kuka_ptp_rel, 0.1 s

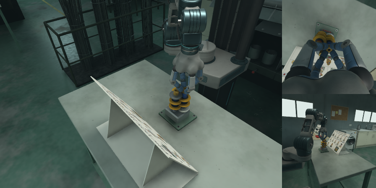R joints 50 -103 25 77 0 77 -10, 432 215 1024, 1 1 -100, 47 88 1, 14, tips 0 -16 156, 17 0 156, 0 17 157, -17 0 156. Torso joints 578. Base. Camera 894 598 1503, -41 -64 -65, -80 59 -6

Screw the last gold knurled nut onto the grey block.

PTP_REL {A1 -0.01, A2 0.12, A3 0.19, A4 -0.71, A5 -0.55, A6 0.79, A7 12.44}
GRIP(0.0)
SET_torso({t1 -2.0})
